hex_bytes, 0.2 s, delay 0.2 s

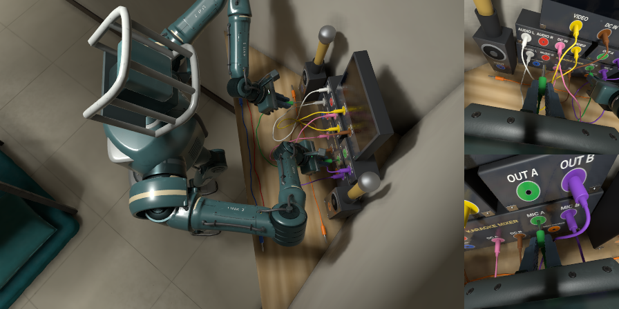R 272 1085 373, 75 66 9, 13 -1 -99, 13. L 134 973 551, 75 65 9, 12 0 -99, 13. Base. Camera 1981, -5 94 35, 100 5 0

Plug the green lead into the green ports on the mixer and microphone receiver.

82F7FF829800800800FFF800800800800800800FFF800800800
